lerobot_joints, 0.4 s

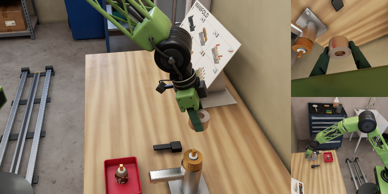R joints 1 36 95 0 27 2, 974 -21 1037, 37 -1 -93, 5 100 1, 55. Torso joints 621. Camera 908 -646 1616, -11 77 -63, 99 15 0
{"j1.pos": 1.3, "j2.pos": 36.5, "j3.pos": 94.6, "j4.pos": -0.4, "j5.pos": 27.2, "j6.pos": 2.0, "grip.pos": 53, "t1.pos": 621.3}

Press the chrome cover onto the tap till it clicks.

{"j1.pos": 7.1, "j2.pos": 34.3, "j3.pos": 92.6, "j4.pos": 0.4, "j5.pos": 31.3, "j6.pos": 0.6, "grip.pos": 44, "t1.pos": 621.2}
